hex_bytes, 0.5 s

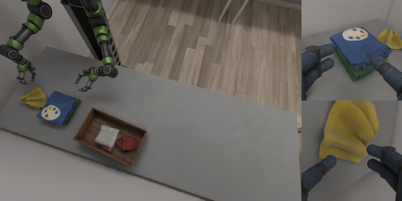R -898 937 487, -15 76 -64, -17 -66 -74, 43, tips 0 -31 146, 12 30 147, -12 30 147. L -461 834 402, -77 31 -56, -59 0 81, 50, tips 0 34 146, 12 -33 147, -12 -33 147. Base. Camera 1835, 1 94 34, 100 -1 0

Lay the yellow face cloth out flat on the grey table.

84567096A7D75E9A6AA778008008008008008008008008008008008008008008009A8800800800800800800800800800800800800
